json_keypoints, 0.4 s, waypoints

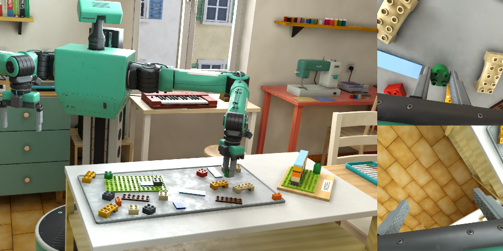R 633 -86 1000, 0 0 -100, 0 100 0, 110. L 405 645 826, 1 0 -100, 82 58 1, 30. Base. Camera 2073 570 1514, -95 -6 -29, -9 99 9
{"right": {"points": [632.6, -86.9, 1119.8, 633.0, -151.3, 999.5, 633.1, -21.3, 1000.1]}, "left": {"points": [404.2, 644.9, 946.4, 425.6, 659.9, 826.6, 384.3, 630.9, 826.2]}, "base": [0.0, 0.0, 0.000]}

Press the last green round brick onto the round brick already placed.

{"right": {"points": [632.7, -87.4, 1119.8, 633.1, -151.8, 999.4, 633.2, -21.8, 1000.1]}, "left": {"points": [438.4, 515.2, 1004.0, 447.3, 520.7, 884.0, 430.1, 510.6, 884.0]}}
